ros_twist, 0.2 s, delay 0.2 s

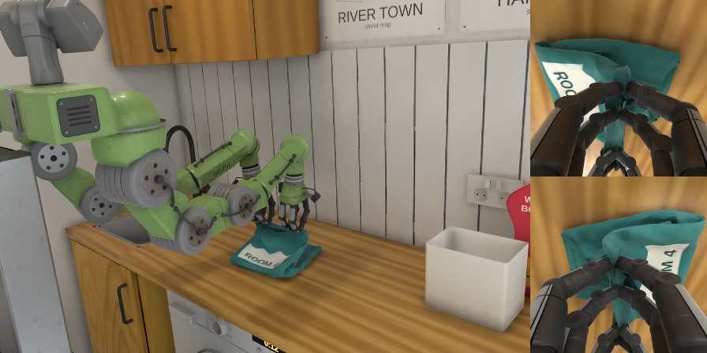R 662 -74 1023, 7 14 -99, -99 -8 -8, 0, tips 18 -13 146, 18 4 148, -18 4 147, -18 -5 147. L 654 48 1023, 7 -14 -99, 99 8 6, 0, tips 18 14 145, 18 -2 145, -18 -7 147, -18 7 147. Base. Camera -367 -987 1567, 68 68 -27, 69 -72 -8

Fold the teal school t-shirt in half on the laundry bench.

right_twist: {linear: {x: -0.002, y: -0.001, z: 0.001}, angular: {x: 0.00, y: 0.00, z: 0.00}}
right_gripper: {position: 0.000}
right_thumb: {thumb_x: 0.000, thumb_y: 0.000, thumb_z: 0.000}
right_index: {index_x: 0.000, index_y: 0.000, index_z: 0.000}
right_middle: {middle_x: 0.000, middle_y: 0.000, middle_z: 0.000}
right_ring: {ring_x: 0.000, ring_y: 0.000, ring_z: 0.000}
left_twist: {linear: {x: -0.002, y: -0.001, z: 0.001}, angular: {x: 0.00, y: 0.00, z: 0.00}}
left_gripper: {position: 0.000}
left_thumb: {thumb_x: 0.000, thumb_y: 0.000, thumb_z: 0.000}
left_index: {index_x: 0.000, index_y: 0.000, index_z: 0.000}
left_middle: {middle_x: 0.000, middle_y: 0.000, middle_z: 0.000}
left_ring: {ring_x: 0.000, ring_y: 0.000, ring_z: 0.000}
cmd_vel: {linear: {x: 0.000, y: 0.000}, angular: {z: 0.00}}
